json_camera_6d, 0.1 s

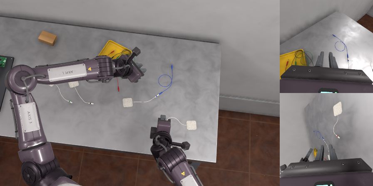R 89 107 1637, 6 -47 88, -10 88 47, 16. L 7 -102 1731, 49 -5 87, 59 75 -29, 16. Camera 1634, 4 -39 -92
{"right": {"position": [0.089, 0.107, 1.637], "rotation": [0.993, 0.116, -0.002, -0.101, 0.875, 0.473], "gripper": 0.016}, "left": {"position": [0.007, -0.102, 1.731], "rotation": [0.642, -0.656, -0.397, 0.591, 0.753, -0.288], "gripper": 0.016}}

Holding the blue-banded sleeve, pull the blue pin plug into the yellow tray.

{"right": {"position": [0.089, 0.107, 1.636], "rotation": [0.993, 0.114, -0.002, -0.100, 0.875, 0.473], "gripper": 0.016}, "left": {"position": [0.044, -0.065, 1.730], "rotation": [0.650, -0.652, -0.391, 0.584, 0.757, -0.292], "gripper": 0.016}}
